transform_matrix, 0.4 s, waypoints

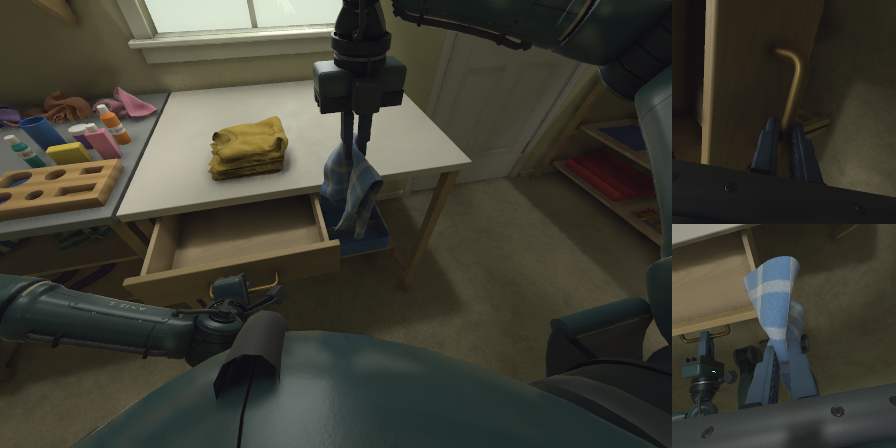R 448 -132 998, 0 0 -100, 0 -100 0, 12. L 401 110 716, 71 -1 -71, -71 0 -71, 12. Base. Head -14 49. Camera 106 -19 1226, 64 -16 -75, -24 -97 0
right matrix: 1.000 -0.002 -0.002 0.448 -0.002 -1.000 -0.002 -0.132 -0.002 0.002 -1.000 0.998; gripper: 0.012
left matrix: -0.011 -0.706 0.708 0.401 -1.000 0.002 -0.014 0.110 0.008 -0.708 -0.706 0.716; gripper: 0.012
base: 0.000 0.000 0.000
head: -0.239 0.847

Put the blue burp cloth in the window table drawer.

right matrix: 1.000 -0.002 -0.001 0.447 -0.002 -1.000 -0.002 -0.132 -0.001 0.002 -1.000 0.999; gripper: 0.006
left matrix: -0.016 -0.710 0.704 0.386 -1.000 0.009 -0.013 0.110 0.003 -0.704 -0.710 0.718; gripper: 0.000
head: -0.241 0.847
